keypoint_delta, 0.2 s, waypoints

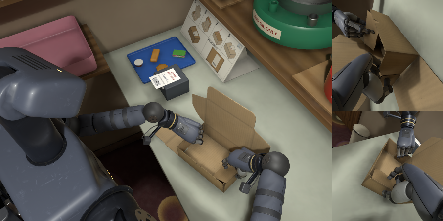R 131 1004 517, -3 100 4, -67 -5 74, 13, tips 13 37 125, 15 86 125, 6 43 70, -10 41 63, -21 39 57. L 16 1035 695, 41 81 42, -72 1 69, 0, tips 16 -37 106, 19 -50 108, 7 -45 61, -10 -43 56, -22 -41 51. Base. Camera 1064, -8 78 62, 100 10 0

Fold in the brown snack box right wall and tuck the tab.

R480504525529491467545502449t500517493i500495500m500500500r500500500l500500501 L501511503495504497495505497t505481490i504517487m500501502r500501501l501501501 B500500500
